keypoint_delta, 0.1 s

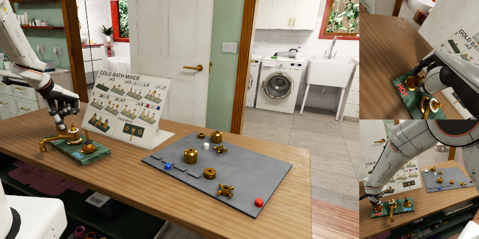R -487 386 912, 0 100 1, 17 -1 99, 4, tips 3 49 177, 42 85 179, 10 63 99, -14 59 88, -31 58 79. Base. Camera 464, 1 36 93, 100 -2 0

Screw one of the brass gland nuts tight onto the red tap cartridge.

R500501499502499505500500496t513508498i491488495m500500500r500500500l500500500 B500500500
